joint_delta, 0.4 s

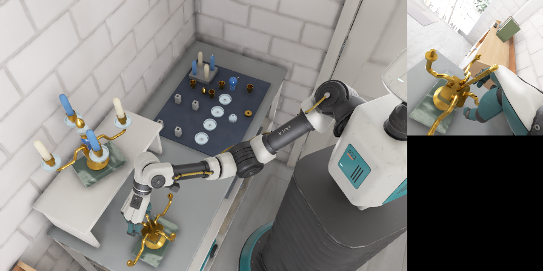R joints 43 7 67 32 -81 -44, 630 -212 145, 3 1 -100, 73 69 3, 56, tips 15 11 124, 23 82 126, 6 83 126, -10 40 66, -22 40 59. Torso joints 458. Base. Camera 607 278 1272, -22 -53 -82, -92 39 -1

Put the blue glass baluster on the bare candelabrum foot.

R528528546522431529500t500501500i500500500m500500500r500500500l501499501 B500500500
